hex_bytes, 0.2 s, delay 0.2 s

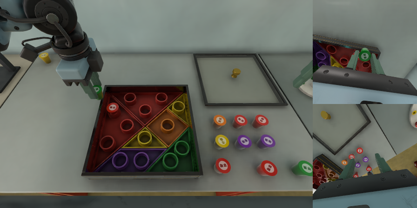R 349 241 216, 0 100 0, 90 0 -43, 60. L -172 315 274, 0 100 1, 0 -1 100, 34. Base. Head 0 55. Camera 419, 0 82 58, 100 0 0

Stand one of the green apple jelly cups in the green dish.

80080080080080080074C5EE6CA7E7800800800B3E800800800800800
